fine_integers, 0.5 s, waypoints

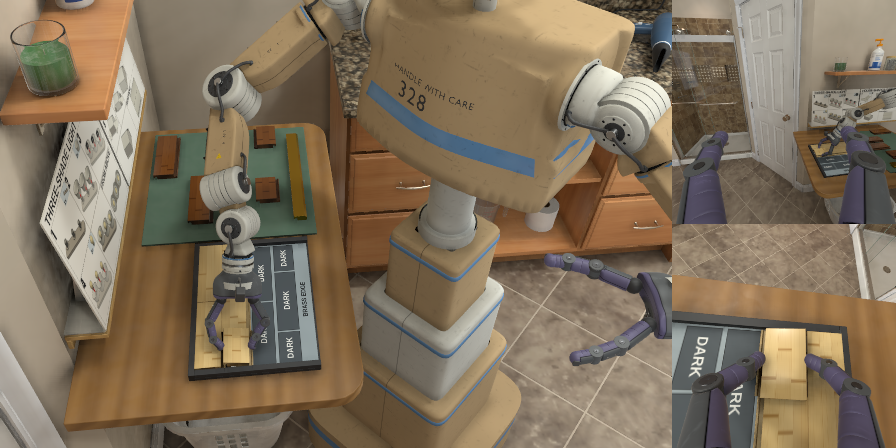R 501 -139 34, 42 33 -84, 74 -66 11, 43, tips 0 -30 146, 0 30 146. L 371 378 467, 65 -76 -7, -76 -65 2, 126, tips 0 75 146, 0 -74 147. Base. Camera 952 498 1119, -54 -46 -71, -66 75 1
50112,-13941,3404,-26295,-12286,-8262,4343,0,-2959,14559,0,3045,14612,37092,37763,46664,17782,-7957,16395,12610,0,7457,14601,0,-7410,14652,0,0,0

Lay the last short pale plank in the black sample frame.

50074,-13974,3374,-26290,-12295,-8252,5382,0,-3474,14562,0,3570,14629,37087,37762,46671,17782,-7973,16404,12610,0,7458,14600,0,-7410,14652,2,-1,0
